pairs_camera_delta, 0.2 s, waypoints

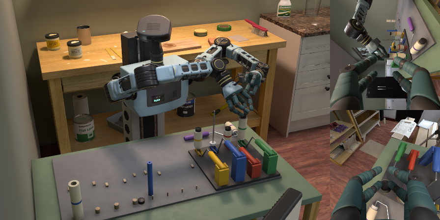R 334 4 1647, 53 83 -17, -72 33 -61, 11, tips 18 -14 131, 19 14 131, -19 14 130, -19 -13 130. L 389 -109 1866, -48 42 -77, 1 88 47, 34, tips 18 26 131, 19 -25 130, -19 -25 131, -19 25 131. Base. Camera 950, -1 -89 -46

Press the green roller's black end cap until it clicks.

R: position x=+2 y=+10 z=+4 rotation rx=+0.1 ry=-0.2 rz=+0.5 grip=+1 thumb thumb_x=+0 thumb_y=+0 thumb_z=+0 index index_x=+0 index_y=+0 index_z=+0 middle middle_x=+0 middle_y=+0 middle_z=+1 ring ring_x=+0 ring_y=+0 ring_z=+1 | L: position x=+1 y=+1 z=-1 rotation rx=+0.1 ry=+0.0 rz=+0.1 grip=+1 thumb thumb_x=+0 thumb_y=+0 thumb_z=+0 index index_x=+0 index_y=+0 index_z=+0 middle middle_x=+0 middle_y=+0 middle_z=+0 ring ring_x=+0 ring_y=+0 ring_z=+0 | base forward=+0 left=+0 turn_left=+0.0
